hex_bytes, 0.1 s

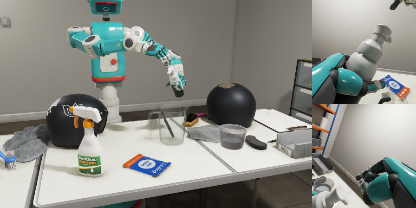R 51 134 1071, 69 72 1, 51 -48 -72, 0, tips 14 29 53, 11 31 82, 4 29 49, -7 27 43, -15 26 40. L 72 243 1104, -54 45 -72, -71 21 67, 22, tips 19 -7 83, 16 -48 83, 3 -30 74, -7 -28 72, -17 -31 69. Camera 468, 0 28 96, 100 0 0

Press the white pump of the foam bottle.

800800800800800800FFF800800800800800800800800800800800800800800800800800800800800800E53800800800800800800800800800800800800800800800
